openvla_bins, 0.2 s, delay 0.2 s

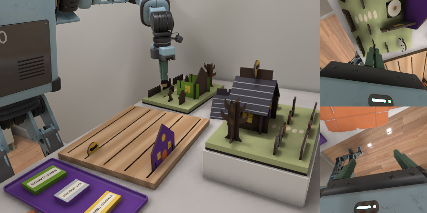R -637 53 407, 5 92 40, -67 33 -67, 110. L 15 -116 1106, 5 92 39, 44 33 -83, 4. Base. Camera 1235, -5 -92 -40

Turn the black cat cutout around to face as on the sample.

128 128 128 128 128 128 255 128 124 127 130 181 151 0 128 128 128
